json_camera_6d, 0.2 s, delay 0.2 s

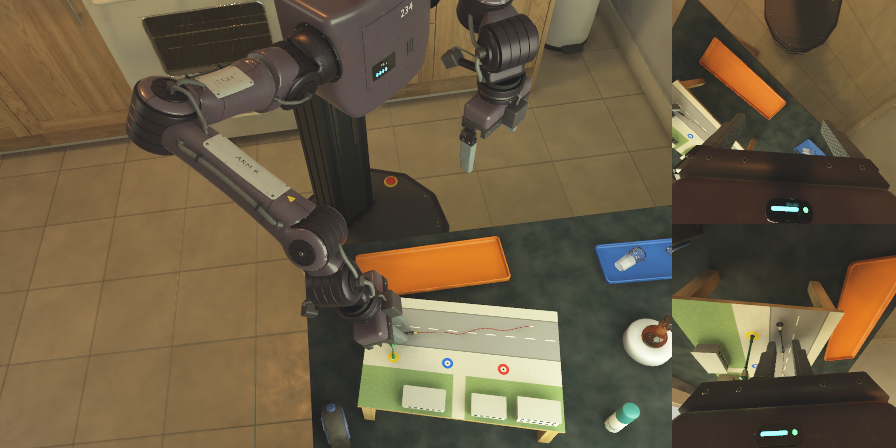R 106 178 937, 52 45 72, -5 -83 55, 22. L 262 -137 938, 11 55 83, 71 -63 32, 110. Camera 1007, -11 -55 -83
{"right": {"position": [0.106, 0.178, 0.937], "rotation": [-0.854, 0.321, 0.410, -0.047, -0.832, 0.553], "gripper": 0.022}, "left": {"position": [0.262, -0.137, 0.938], "rotation": [-0.692, -0.558, 0.458, 0.713, -0.626, 0.316], "gripper": 0.110}}

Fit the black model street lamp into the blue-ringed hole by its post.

{"right": {"position": [0.107, 0.181, 0.943], "rotation": [-0.854, 0.323, 0.409, -0.050, -0.832, 0.553], "gripper": 0.022}, "left": {"position": [0.262, -0.137, 0.938], "rotation": [-0.692, -0.557, 0.459, 0.713, -0.625, 0.317], "gripper": 0.110}}
